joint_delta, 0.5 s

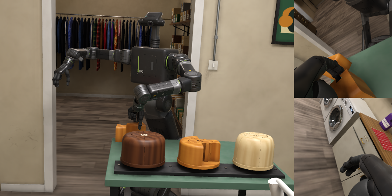R joints 95 89 -93 115 73 -59 31, 420 -421 262, 0 0 -100, 100 0 0, 70, tips 15 4 124, 24 89 125, 6 89 125, -10 41 66, -22 39 59. L joints 73 47 -84 74 117 -87 -102, 440 250 132, 0 0 -100, 59 81 0, 44, tips 16 -18 124, 23 -78 125, 7 -76 125, -10 -41 57, -22 -41 51. Torso joints 387. Base. Camera 1750 1302 623, -78 -60 -20, -61 79 5

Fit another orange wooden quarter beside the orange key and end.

R501500501500501499500501t500500500i500500500m500500500r500500499l500500499 L510628524574528574648485t504458484i498524494m499522492r500499499l500500500 T499 B500500500
